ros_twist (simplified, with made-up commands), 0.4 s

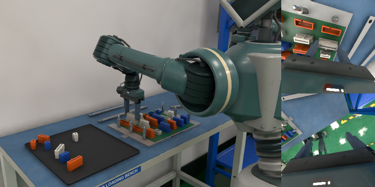R 362 -357 272, 0 0 -100, -12 -99 0, 110. L 526 144 49, 0 0 -100, 98 18 0, 59. Base. Camera -439 720 483, 81 -52 -29, -54 -84 1

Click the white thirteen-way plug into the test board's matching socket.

right_twist: {linear: {x: 0.000, y: 0.000, z: 0.000}, angular: {x: 0.00, y: 0.00, z: 0.00}}
right_gripper: {position: 0.110}
left_twist: {linear: {x: -0.001, y: 0.000, z: -0.026}, angular: {x: 0.00, y: 0.00, z: 0.00}}
left_gripper: {position: 0.049}
cmd_vel: {linear: {x: 0.000, y: 0.000}, angular: {z: 0.000}}
